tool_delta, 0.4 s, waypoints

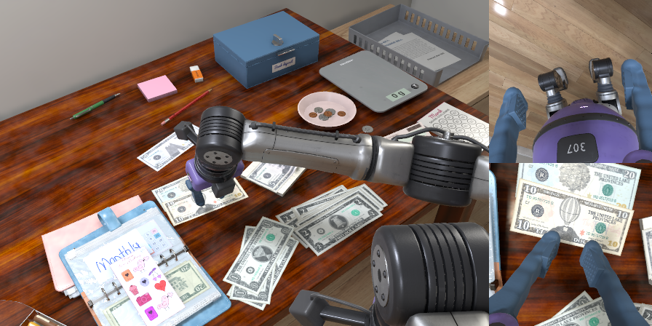R -88 669 639, -18 92 35, 89 0 45, 24. L 116 504 201, 0 100 0, 14 0 99, 100. Camera 725, -2 68 73, 100 4 0

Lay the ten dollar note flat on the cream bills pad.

R499501543 L500500500
